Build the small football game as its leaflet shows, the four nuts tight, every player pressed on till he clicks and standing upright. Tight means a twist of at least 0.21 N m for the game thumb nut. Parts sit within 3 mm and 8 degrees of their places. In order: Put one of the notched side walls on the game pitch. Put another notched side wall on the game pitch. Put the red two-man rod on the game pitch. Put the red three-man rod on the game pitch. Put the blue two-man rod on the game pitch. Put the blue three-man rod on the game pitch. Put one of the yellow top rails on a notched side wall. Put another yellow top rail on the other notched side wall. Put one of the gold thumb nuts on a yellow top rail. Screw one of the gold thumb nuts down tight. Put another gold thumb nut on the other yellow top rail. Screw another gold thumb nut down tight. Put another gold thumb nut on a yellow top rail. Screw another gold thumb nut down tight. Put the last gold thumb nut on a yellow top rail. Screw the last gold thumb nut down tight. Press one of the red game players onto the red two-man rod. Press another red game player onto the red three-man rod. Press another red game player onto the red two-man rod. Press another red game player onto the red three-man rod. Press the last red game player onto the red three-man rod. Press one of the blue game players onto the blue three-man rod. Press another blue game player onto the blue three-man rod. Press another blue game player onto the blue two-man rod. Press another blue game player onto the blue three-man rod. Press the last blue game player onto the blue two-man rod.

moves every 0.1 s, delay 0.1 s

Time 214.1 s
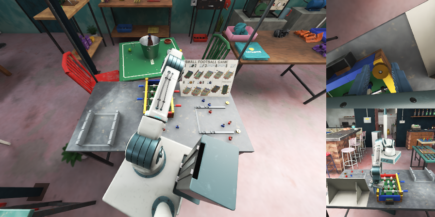C556 R513679450499600501597501474037e510587367 E433556

R499500500500444500478
R499499500500471500500
R500499500500504500500
R500500500500534500500
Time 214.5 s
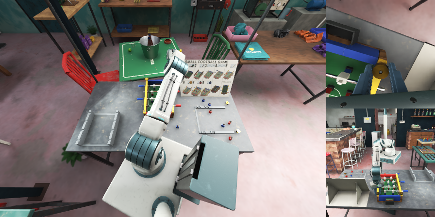C556 R513679449499600500591501542027e513589367 E433556

R500500500500552500500
R500500500499560500500e493497501
R500500500499562500500
R500500499499562500500
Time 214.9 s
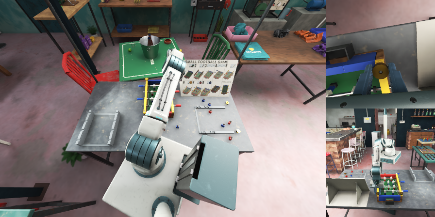C556 R513679450499600501598501482027e510587367 E433556

R500500499500562500500
R500500499499562500500
R501500499499562500500
R501500499499562500500e491499502
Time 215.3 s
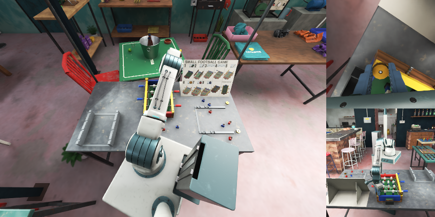C556 R513679450499600501550501413027e506586368 E433556

R501500499499562500500
R501500499499562500500
R501500499499562499500
R501500499499562499500
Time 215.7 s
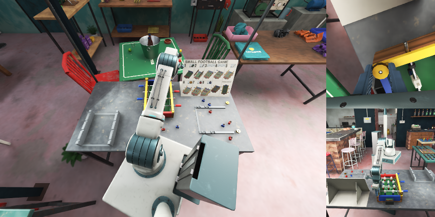C556 R513679450499600501466501406027e502584369 E433556

R501500499499562500500e491501503
R501500500499561500500
R501500500499557500500
R501500500499538500500
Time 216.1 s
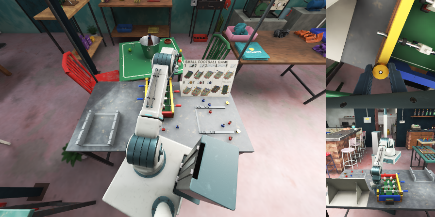C556 R513679450500600501407500464027e497585370 E433556

hold
R501500500500503500500
hold
hold
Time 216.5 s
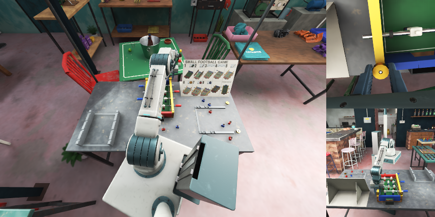C556 R513679450500600500400500498027e495585370 E433556

R502500500500490500510
R502500500500479500500
R501500500500463500500
R499500500500450500500
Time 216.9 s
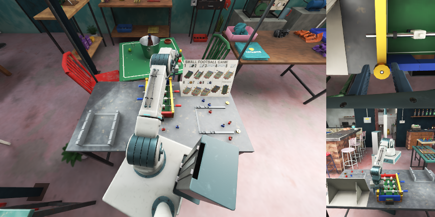C556 R514679450500600500401500485037e496585370 E433556

R499500500501443500500e513498497
R500500500501441500500
R500499500500441501500
R499500500500441500500
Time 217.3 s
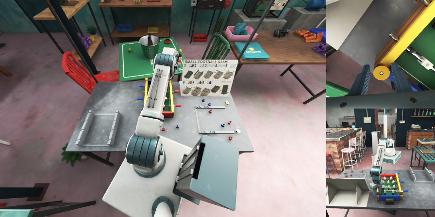C556 R513679450500600501437501422037e500585369 E433556

R499500500500442500500
R499499500501442500500
R499500500500441501500
R500500500500441501500e514504496
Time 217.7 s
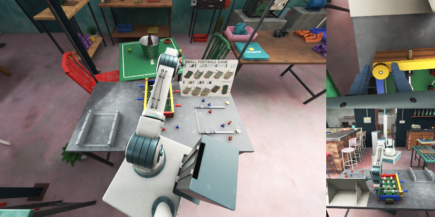C556 R513679450500600501514501401037e504585369 E433556

R500500499500441500500
R500499500501447500479
R499500500500473500500
R500500500500502500500
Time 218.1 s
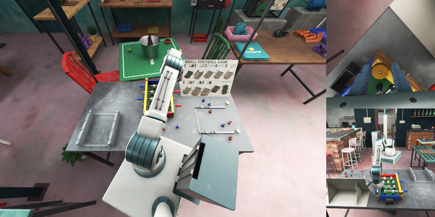C556 R513679450500600501581501441036e508587368 E433556

R500500500500521500500
R500500500500526500500
R500500500500527500500
R500500500500527500500
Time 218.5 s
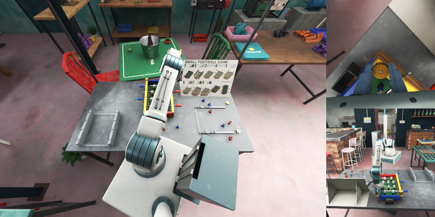C556 R513679450499600501571501430027e507586368 E433556

R500500500500528500500
R500500500500527500500
R500500500499527500500
R500500500499527500500e498502501
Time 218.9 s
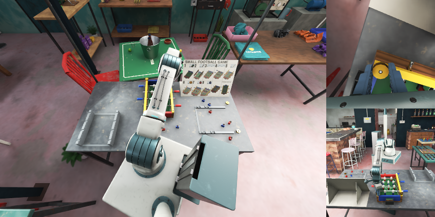C556 R513679450499600501539501408027e505585368 E433556

R500500500500527500500
R501500500500527500500
R501500500500527500500
R501500500500527500500
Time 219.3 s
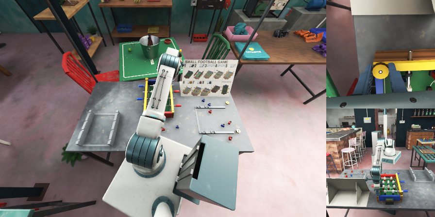C556 R513679450499600501503501400027e504585368 E433556

R501500500500527500500
R500500500499526500500
R499500500499521499500
R500500500500514499500
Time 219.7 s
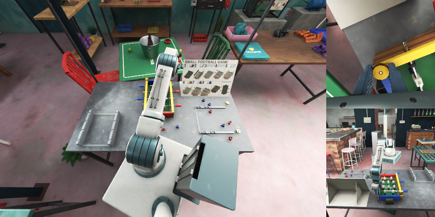C556 R513679450499600501466500406028e502585369 E433556

R500500500501510500500
R500500500500509500500
R500500500500509500500
R500500500500510500500
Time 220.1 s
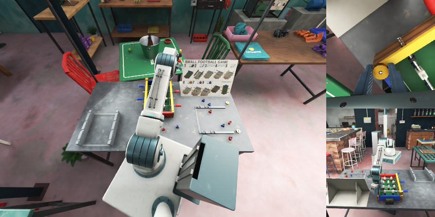C556 R513679450500600501451500413026e500585369 E433556

R500500500500515500500
R500500500500522500500
R500500500500527500500
R500500500500527500500e498501502
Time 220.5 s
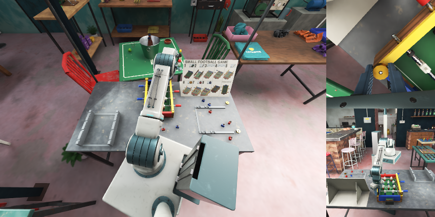C556 R513679449500600501434500425026e499585369 E433556

R500500500500499500500
hold
hold
hold
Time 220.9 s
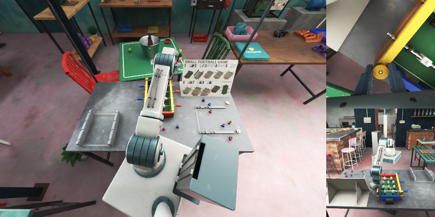C556 R513679449500600501427500432026e499585369 E433556

hold
R500500500500503500500
R500500500500507500500
R500500500500510500500
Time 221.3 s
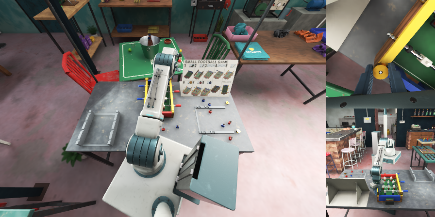C556 R513679450500600501426500433026e499585369 E433556

R500500500500511500500
hold
R500500500500504500500
hold
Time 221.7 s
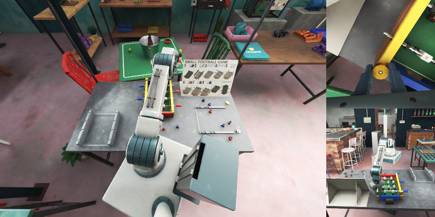C556 R513679449500600501420500440026e499585369 E433556

hold
R500500500500501500514
hold
hold
hold
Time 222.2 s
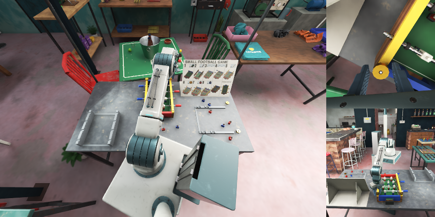C556 R513679449500600501419500441040e499585369 E433556

R500497500
R500492500
R500481500
R500470499
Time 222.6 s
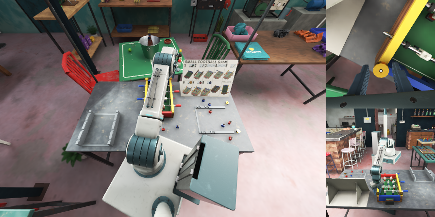C556 R513677449500600501419500441040e498584369 E433556

R500461499
R500457500
R500457499
R499460498
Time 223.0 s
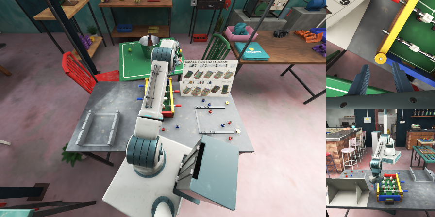C556 R513661449500600501419500441040e498576367 E433556

R498471490
R495488477
R492508461
R489525447
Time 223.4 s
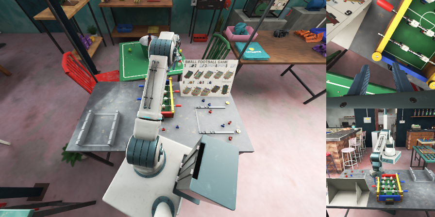C556 R512652443500600501419500441040e496566362 E433556

R489535441
R489539441e499476483
R492534457
R497525483
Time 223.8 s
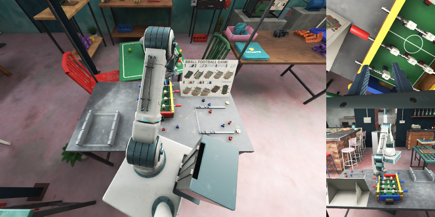C556 R508666421500600501419500441040e494552354 E433556

R500514502
hold
hold
hold
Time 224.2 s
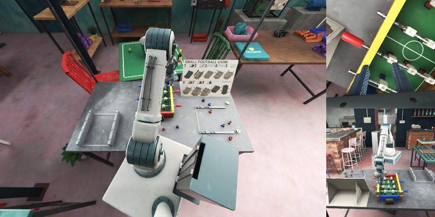C556 R508671420500600501419500441040e495553355 E433556

hold
hold
B493500500
B481500500
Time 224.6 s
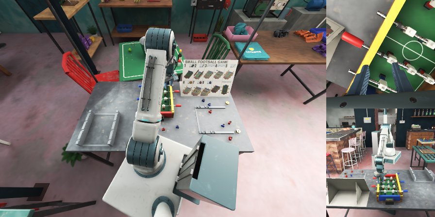C556 R508671420500600501419500441040e495553355 E433556

B465500499
B453500498
B443500497
B437500497
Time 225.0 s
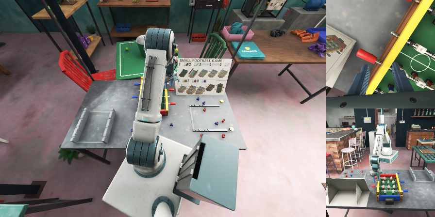C556 R508671420500600501419500441040e492553356 E433556

R500500500 B434500498
B435500498
B439500499
B447500499
